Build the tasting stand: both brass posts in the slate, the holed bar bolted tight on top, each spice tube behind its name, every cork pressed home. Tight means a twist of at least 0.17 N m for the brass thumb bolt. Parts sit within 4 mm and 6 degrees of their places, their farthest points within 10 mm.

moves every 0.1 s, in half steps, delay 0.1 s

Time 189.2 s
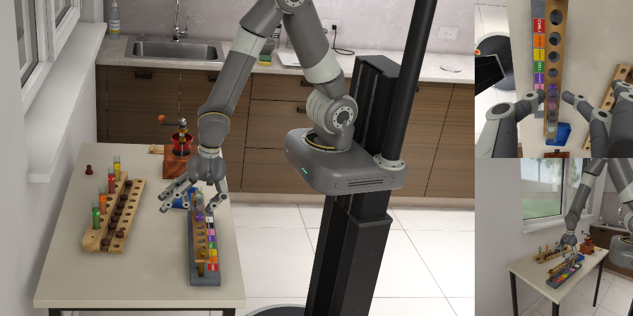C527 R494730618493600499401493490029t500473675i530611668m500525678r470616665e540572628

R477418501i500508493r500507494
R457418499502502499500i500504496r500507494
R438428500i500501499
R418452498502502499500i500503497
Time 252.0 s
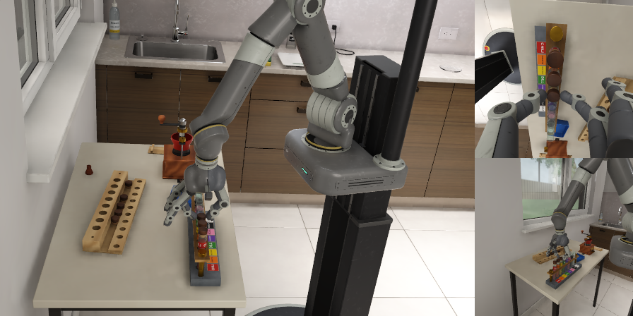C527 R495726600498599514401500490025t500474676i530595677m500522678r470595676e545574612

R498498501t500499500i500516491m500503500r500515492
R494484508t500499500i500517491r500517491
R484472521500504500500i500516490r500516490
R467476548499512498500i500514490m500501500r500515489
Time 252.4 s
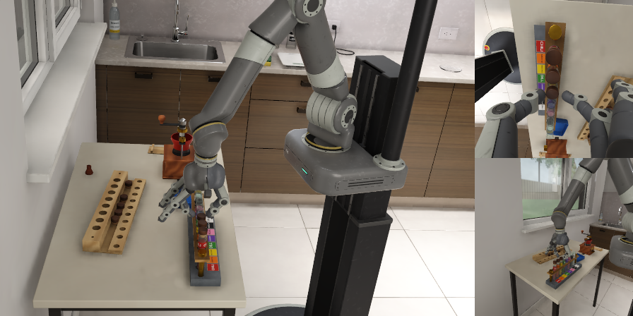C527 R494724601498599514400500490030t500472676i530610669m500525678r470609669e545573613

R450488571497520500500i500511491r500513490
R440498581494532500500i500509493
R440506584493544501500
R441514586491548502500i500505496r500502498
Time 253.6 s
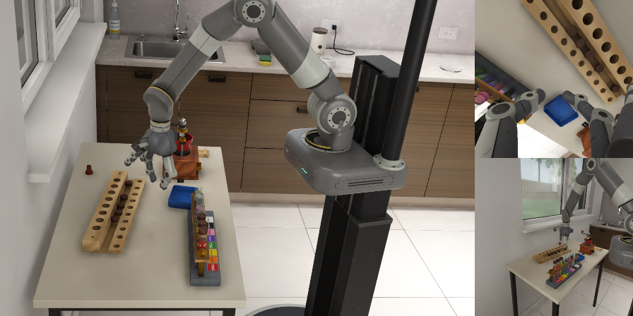C527 R457731654499600499435501576031t500472676i530625657m500526678r470625657e519584635

R443528582496548508500
R443528582498548510500
R443530579498548510500
R445532578499548511500
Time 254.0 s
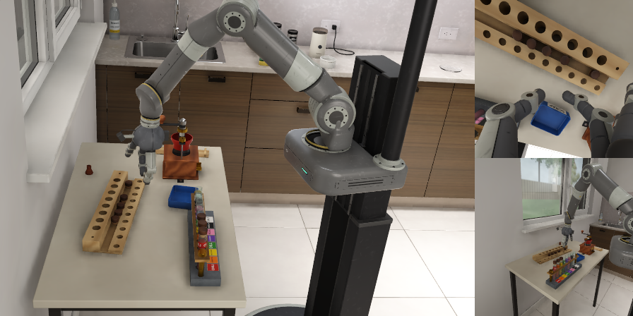C527 R444737672493600497468501595031t500472676i530625657m500526678r470625657e509594644

R446536576501546510500
R450540574499536508500
R453542563501524507500
R468540545501514504500
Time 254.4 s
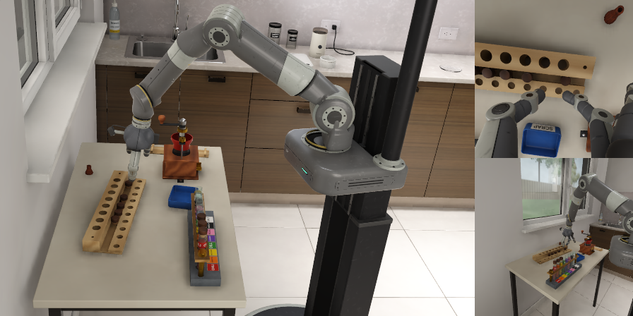C527 R433746689487599499499501600031t500472676i530625657m500526678r470625657e501605650

R482532523
R492518506
hold
R500498500
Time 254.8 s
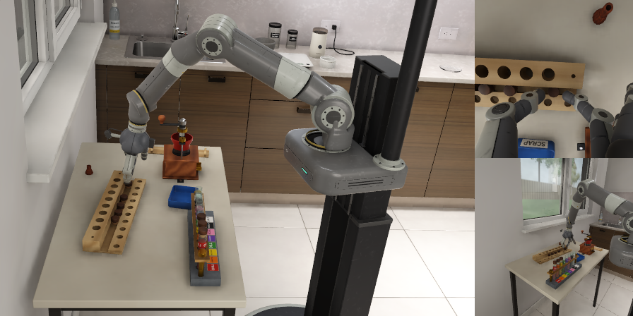C527 R429752694486599500503501600031t500472676i530625657m500526678r470625657e497613654

hold
hold
hold
R499514498501500502500
R499526498t500504500m500496500
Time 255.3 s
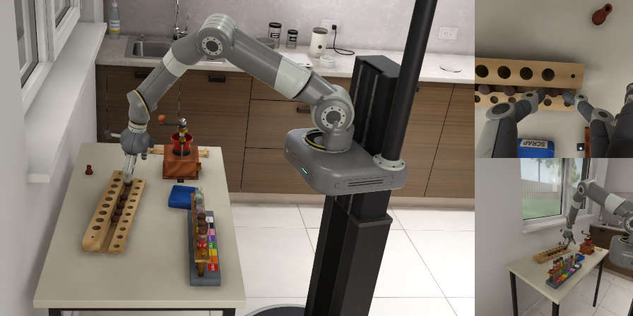C527 R429752694485599500502500600031t500472676i530625657m500526678r470625657e496614654

R499528498t500505500m500495500
R499520498t500505500m500495500
R500510500t500505500m500495500
Rt500505500m500495500
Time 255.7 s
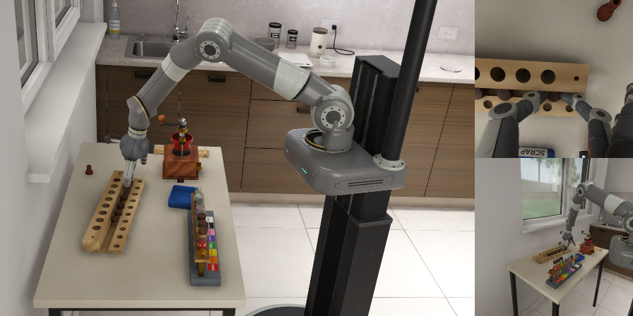C527 R429757694485599500502500600023t500476676i530625657m500522678r470625657e495616655

Rt500502499i500499501m500496498r500499501
Rt500504498i500494505m500492497r500494505
R500502500t500505497i500493506m500491496r500493506
Rt500504499i500492506m500495498r500492506
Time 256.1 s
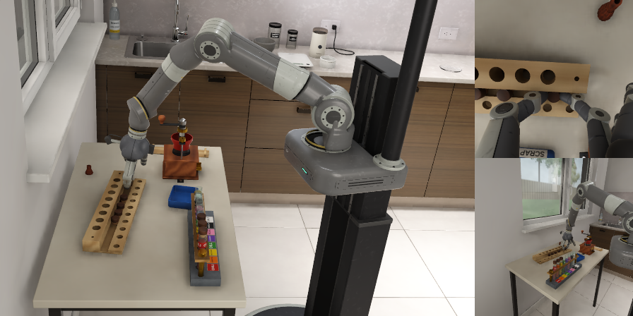C527 R429757694485599500502500600020t500477676i530623658m500520678r470623659e495617655

Rt500502499i500492506m500497499r500492506
Ri500492505r500493505
R500498500i500494504r500494504
R500484500
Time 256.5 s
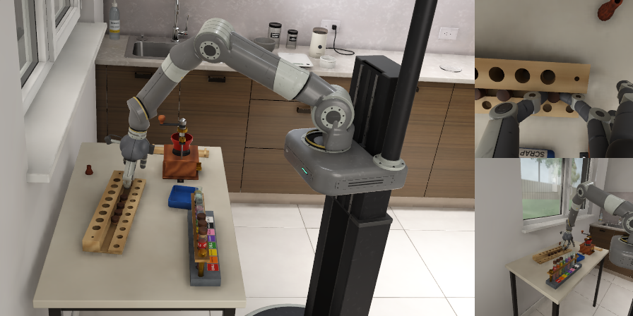C527 R429757694485599500502500600020t500477675i530613666m500521678r470613666e495617655

R503464495
R513444481500496500500
R529434466500490500500
R542438447500476500500
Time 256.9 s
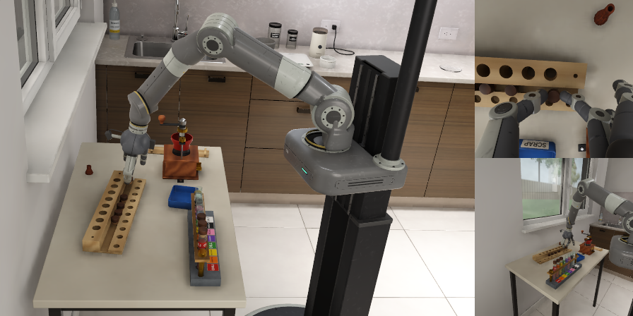C527 R430750692485599500501500600020t500477675i530609668m500521678r470610668e498611653

R553446435502462499500t500503499m500495498
R556454430500454497500i500498501m500494498r500498501
R558460426499450498500t500504499i500496503r500496503
R560468426499448498500t500505499i500494504m500493498r500494504
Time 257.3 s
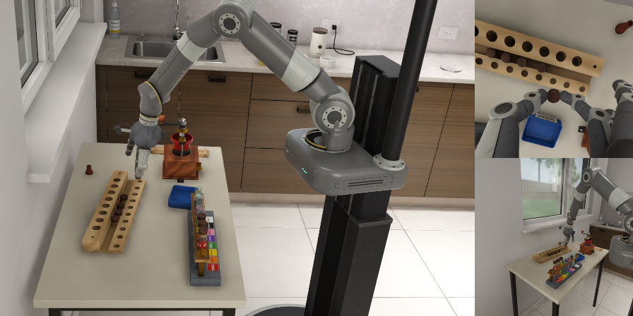C527 R441738679485599497476499597020t500477675i530609669m500520678r470609669e508595649

R564472423499446498500i500492504m500492498r500492504
R562474422499448498500i500494503r500494503
R559474421500448497500t500505498i500494503r500494503
R561476423500448497500i500495503m500492497r500495503
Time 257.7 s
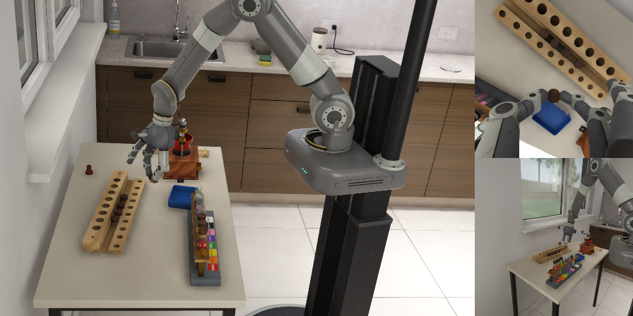C527 R454731661487599491440499580020t500477676i530601673m500520678r470601673e520583649

R561480420499448498500
R562480422499448498500
R562480422499448498500
R561482420499448498500
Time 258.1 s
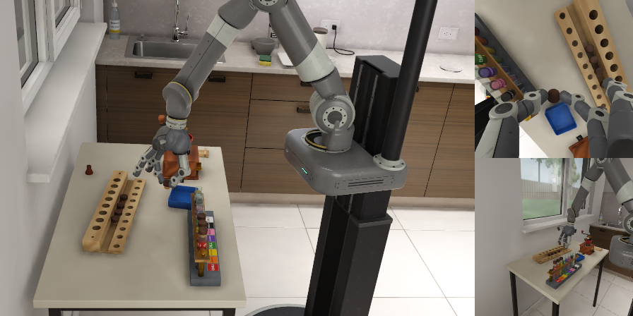C527 R470725642492599487411499545019t500477675i530596676m500520678r470596676e532574645

R561484420500450497500
R561484420500450497500
R562486422499452498500
R559490427499462498500
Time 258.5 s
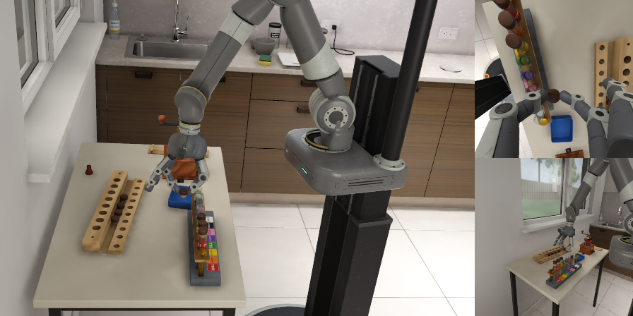C527 R482722626497599486401499512019t500477675i530596676m500520678r470596676e538571642

R551494434499474498500
R537502451499488498500t500504499m500493498r500499500
R522510471499496498500t500502500i500504498m500496499r500503498
R510508487i500507496r500508496
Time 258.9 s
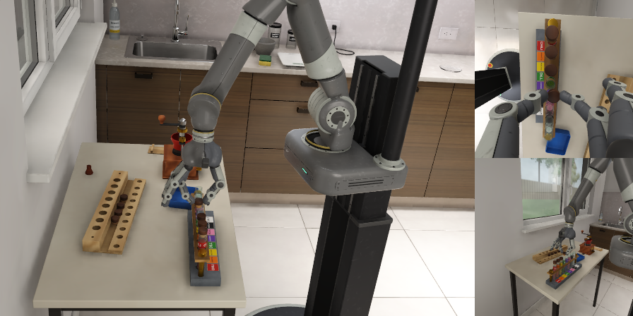C527 R493721612501599485400499491019t500477675i530596676m500520678r470596676e543569638

Ri500510495r500510495
Ri500509495m500496499r500509495
hold
R500500500i500504497r500505497
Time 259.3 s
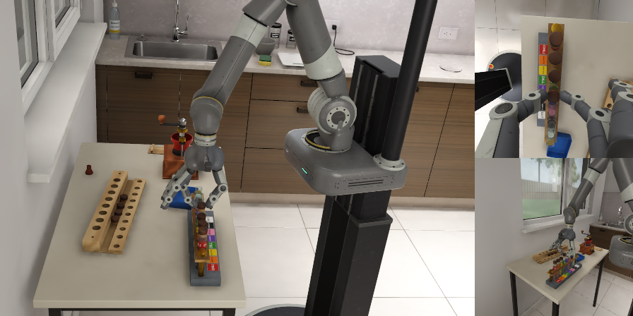C527 R494722610501599485400500490020t500477676i530606671m500520678r470605671e542569637

R500502500
R500506497
R500510497
R500512500
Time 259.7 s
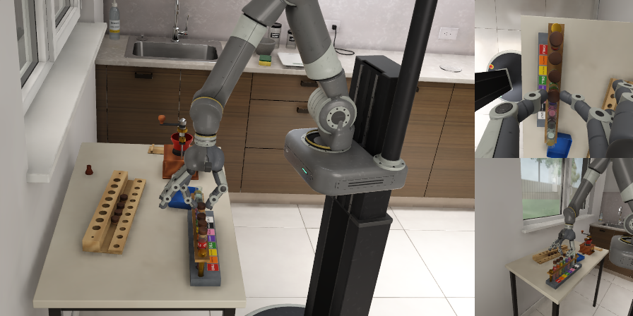C527 R494722610501599485400500490020t500477676i530609668m500520678r470609669e542569637

R500512500
R500512500
R500508500
R500506500
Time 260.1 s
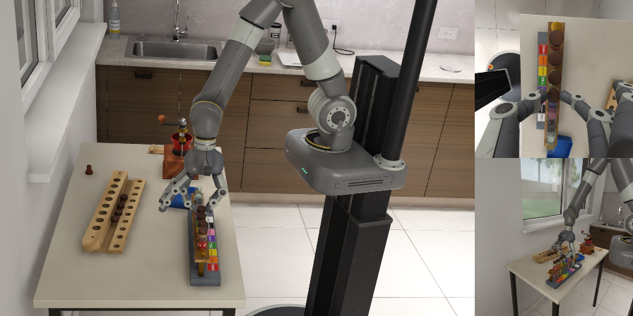C527 R494725610501599485400500490020t500477676i530609668m500520678r470610669e539571637

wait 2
R500500500m500497499
Rt500501500m500499500
Rt500499500m500501500
Rt500498500m500502500
Rt500496500m500503500
Rt500496500m500504500
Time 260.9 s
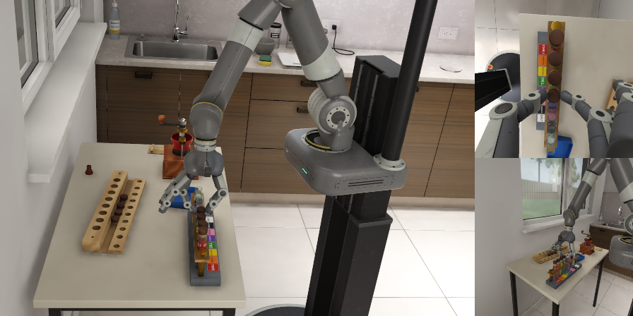C527 R494726610501599485400500490023t500476676i530609668m500522678r470610669e539571637

Ri500504497r500504497
R498496501i500509493r500509493
R495480504i500511492r500511492
R488466505500504500500r500510493
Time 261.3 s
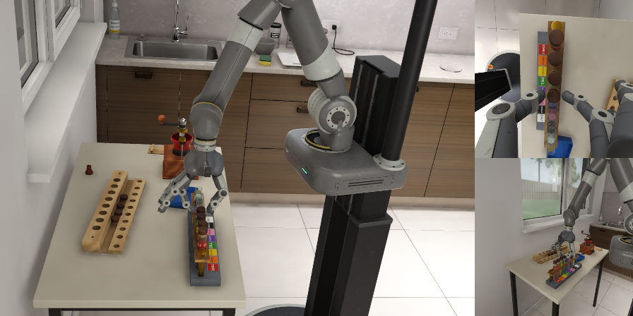C527 R494725610501599485400500490030t500472676i530613665m500525678r470613666e539571637

R465466514500518500500i500506495r500506495
R438476523501532502500i500504497r500503497
R422496529501546502500r500503497
R419516528501556502500i500502499
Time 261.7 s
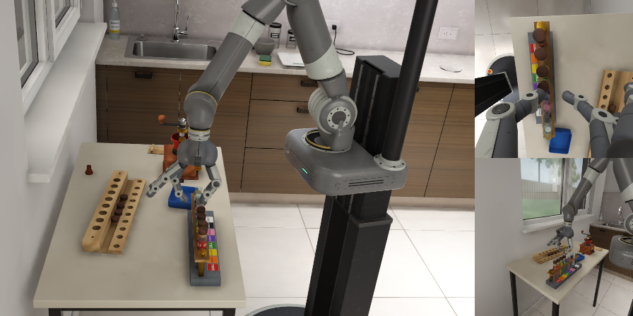C527 R487719613499599485400499504031t500472676i530623658m500526678r470621660e542569637

R422526529500560503500
R422528529500560503500r500505496
R422528529501560502500i500501499
R421530530503562503500r500502498
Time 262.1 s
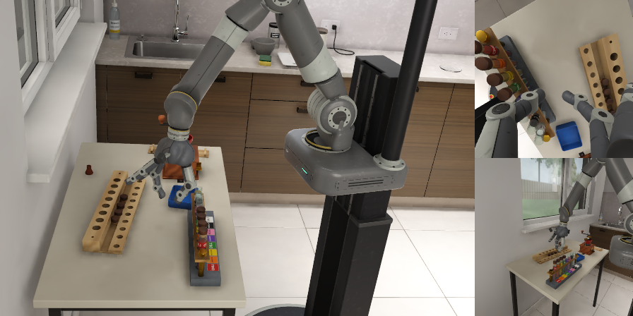C527 R469723620492599487411499546031t500472676i530623658m500526678r470622659e532575634

R421530527504562505500
R421528527503562503500
R421528527503560503500
R422532529503560503500
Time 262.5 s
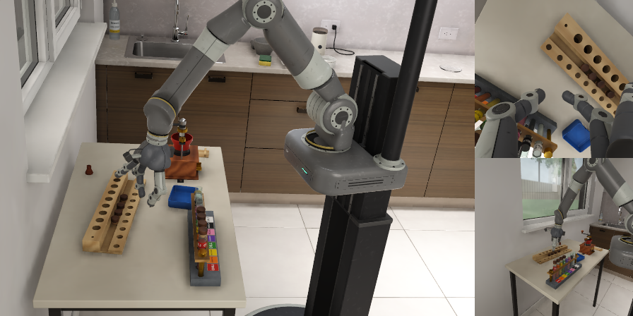C527 R449731627486599495448497585031t500472676i530623658m500526678r470624657e519587624

R425538526503560503500
R428546524503558503500
R439558520503548503500
R453568516503536503500e456572479
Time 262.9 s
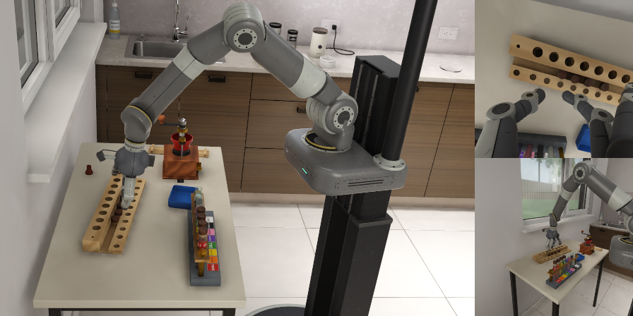C527 R434738632485599503485495599031t500472676i530623658m500526678r470624657e511598616

R475560511501520502500
R491542505
R500522500
R502506499
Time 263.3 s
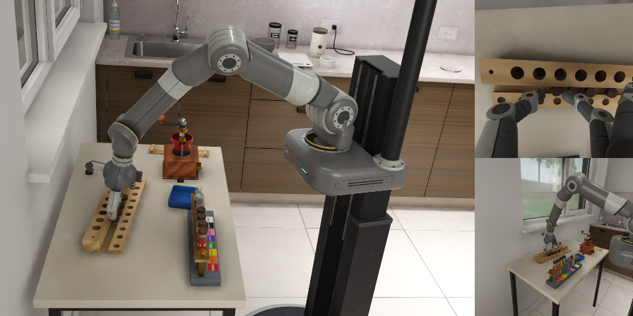C527 R428751635486599506503494600031t500472676i530623658m500526678r470624657e503611614

hold
hold
R500508503
R500514503
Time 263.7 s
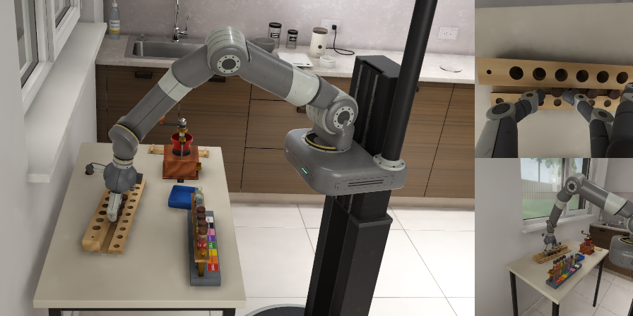C527 R428752635485599506503494600031t500472676i530623658m500526678r470624657e503611614

R500514503
R499510498
R501506492
R500502484501500502500
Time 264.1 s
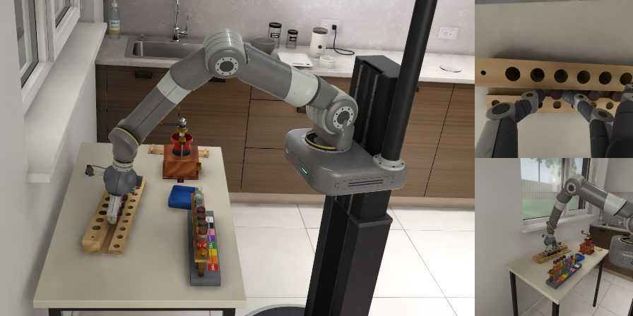C527 R427754635485599506503494600031t500472676i530623658m500526678r470624657e502613614

R499500480
R500500479
R500500482
R500498484
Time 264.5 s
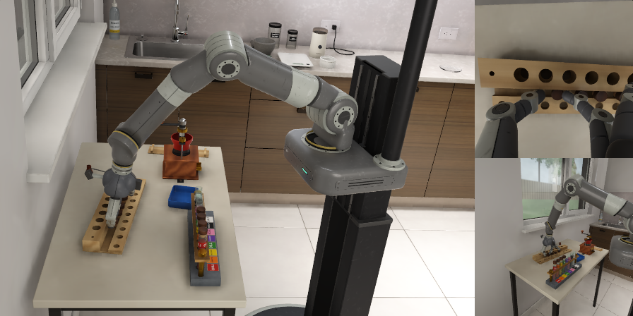C527 R427755631485599507503494600031t500472676i530623658m500526678r470624657e503614611

R499494490
R500492500
R501490507
R502488512
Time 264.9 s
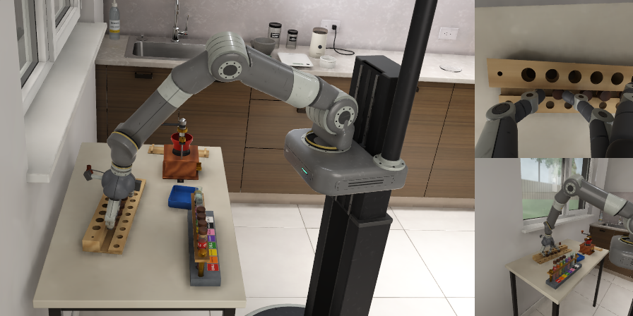C527 R427754629485599507503494600031t500472676i530623658m500526678r470624657e504613610

R499492508
hold
hold
hold
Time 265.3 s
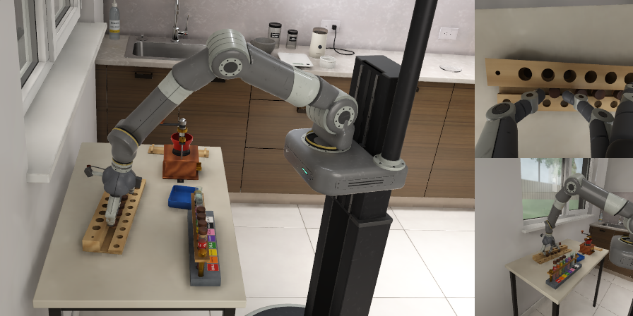C527 R427752631485599507503494600031t500472676i530623658m500526678r470624657e504612611

R501510502
R501522504499500498500t500505500m500495500
R500526506t500506500m500494500
R500520503m500494500
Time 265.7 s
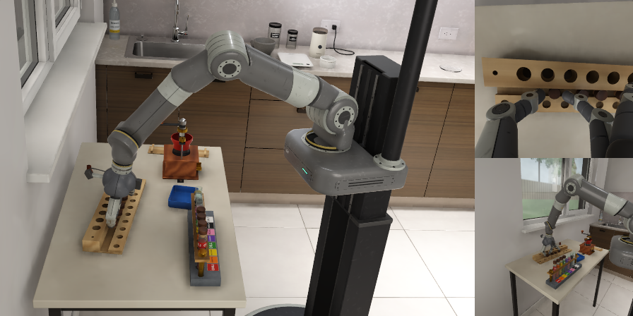C527 R427755631485599506503494600029t500473676i530623658m500525678r470624657e503614611

R500510500t500506500m500494500
Rt500502499m500497499
Rt500504498i500499501m500493497r500496503
Rt500505498i500494505m500491496r500493506
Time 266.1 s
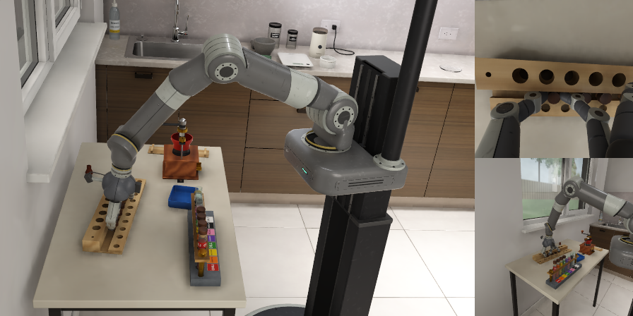C527 R427757631486599506502494600020t500477676i530623658m500521679r470624657e502615612

Rt500506498i500492507m500491497r500492506
Ri500491507r500492506
Ri500493505r500492506
Ri500495503r500492505
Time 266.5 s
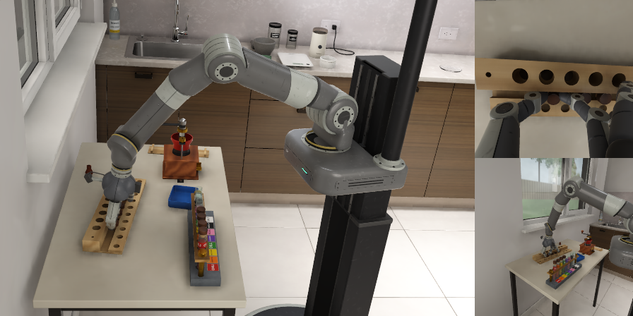C527 R427757631485599506502494600018t500478676i530615665m500519678r470616664e502615612

R502498499m500493498r500492505
R502484499m500492497r500492505
R504466499500498500500t500506498i500501500m500491497r500492505
R517444499500492500500t500505499m500492498r500492505
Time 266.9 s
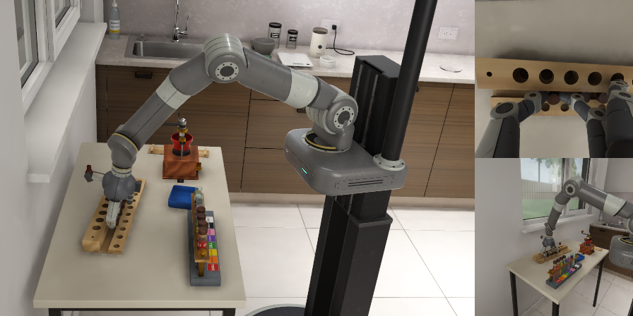C527 R427756631485599506502494600018t500478676i530607671m500519678r470606670e502614611

R533430496499482498500t500503499i500505496m500495499r500497501
R550432492499462498500i500505496m500496499r500503498
R562440490500446500500t500504499i500502498m500494498r500507496
R569450489500440500500i500498501r500505497
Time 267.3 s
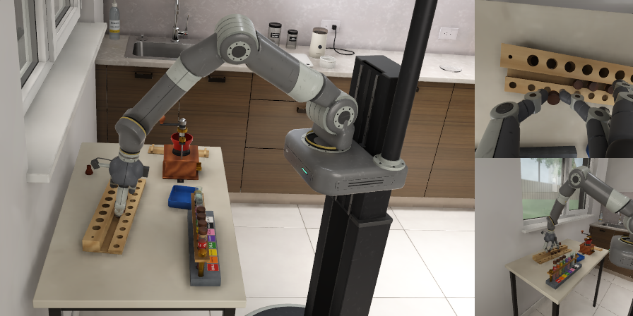C527 R436741630484599503480494598019t500478676i530611668m500520678r470602673e513596617

R572458489499438498500t500505498i500495503m500492497r500501499
R573464488500438497500i500493504r500497502
R575466487500438497500t500506498i500493504m500491497r500495503
R577470485499438498500i500492504r500493504
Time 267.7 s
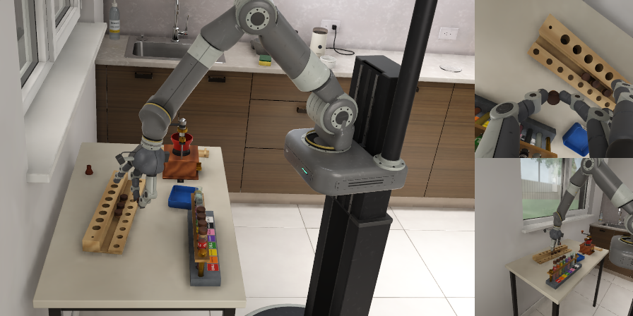C527 R452731627484599495438494578018t500478676i530605671m500519678r470603672e523582629

R578472487499438498500i500493504r500494503
R578474487500438497500i500494503r500495502
R578476487500438497500
R579478486500438497500
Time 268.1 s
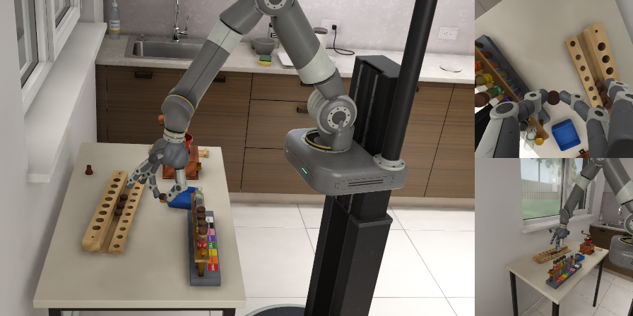C527 R469725623488599489408493540018t500478676i530597675m500519678r470596676e533574638

R579480486499440498500
R579484486499448498500
R575490487500458497500i500498501r500499500
R556500489500476497500
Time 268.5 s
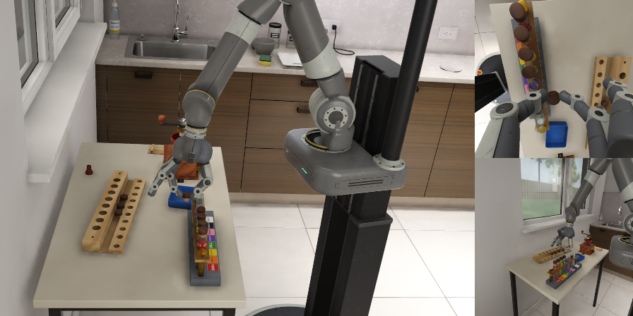C527 R485721620493599485400493502018t500478676i530596676m500519678r470595676e541569642

R533508493499492498500
R516508497499498498500t500505498i500500499m500492497r500501500
Rt500503499i500505498m500495498r500505498
Ri500510495r500509496
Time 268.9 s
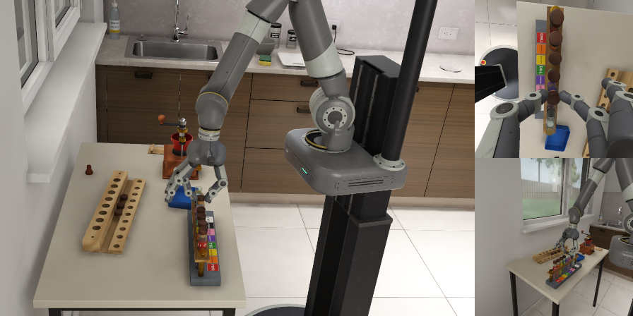C527 R494722619495599485401494490018t500478676i530594676m500519678r470595676e544568643

Ri500511495r500510495
R499500498502500499500i500508495r500509495
R500502494511500501500i500506496r500507496
R501506489521500503500e504500455
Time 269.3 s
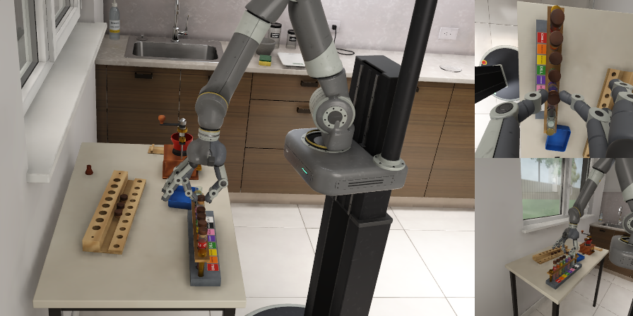C527 R494722619496599485401494490019t500478676i530606671m500520678r470605671e544568643

R500506484521500503500e501502457
R499508493t500504499m500494498
R498512501i500498501m500493498r500498501
R500514503t500503499m500495498
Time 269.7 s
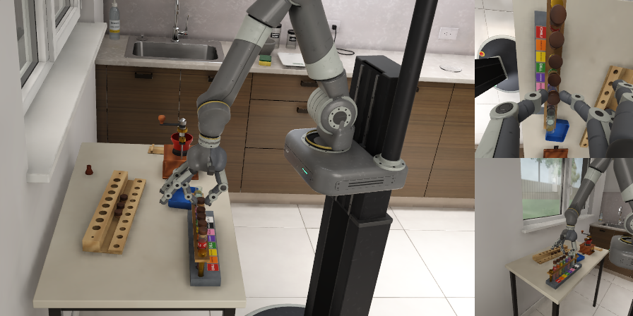C527 R494723617494600497401494489019t500478676i530609669m500520678r470609669e544568635

R502512499i500500501r500499500
R500508497i500502499r500502499
R500504500m500495499
hold
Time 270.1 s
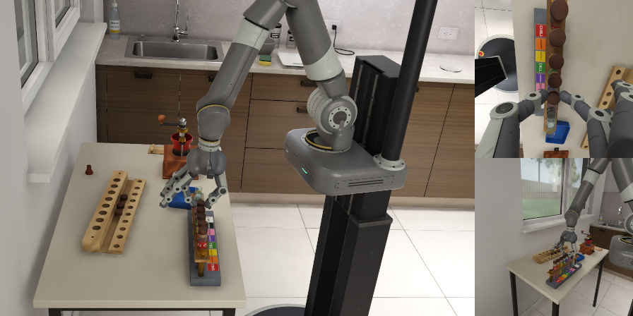C527 R494726617494600497401494489019t500478676i530609669m500520678r470608669e541570634

hold
hold
Rt500502500m500497499
R500498500t500501500m500499500
Rt500499500m500501500
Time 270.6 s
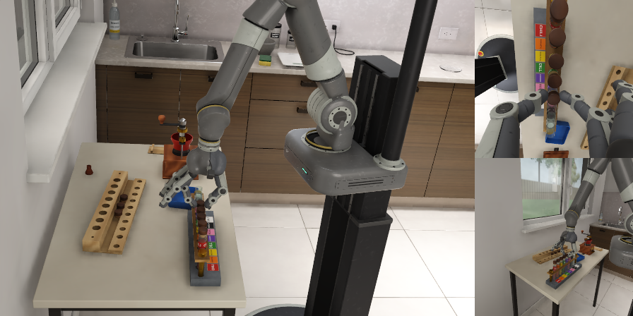C527 R494726617494600497401494489019t500478676i530609668m500520678r470610668e541570634

Rt500497500m500503500
Rt500496500m500504500
Rt500495500i500503498m500505500r500503498
Rt500497500i500509494r500509494
